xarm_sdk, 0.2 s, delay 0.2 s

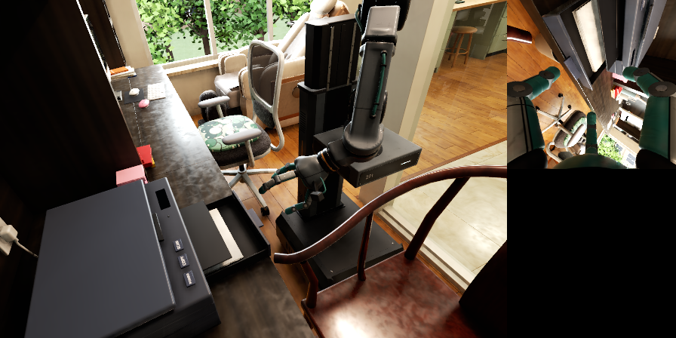R 257 -461 155, -37 -70 -62, -64 -29 71, 103, tips 0 -60 147, 52 30 147, -51 30 147. Camera 766 -702 664, -75 27 -60, 39 92 -8
arm.set_servo_cartesian([257.0, -461.2, 155.4, 131.0, -19.8, -44.0])
arm.set_gripper_position(617)
arm.move_thumb(0.0, -59.7, 146.8)
arm.move_index(51.5, 29.9, 146.7)
arm.move_middle(-51.5, 29.9, 146.7)

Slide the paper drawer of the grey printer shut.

arm.set_servo_cartesian([172.1, -480.2, 91.0, 144.9, -12.6, -46.0])
arm.set_gripper_position(618)
arm.move_thumb(0.0, -59.8, 147.0)
arm.move_index(51.4, 29.8, 146.7)
arm.move_middle(-51.4, 29.8, 146.7)
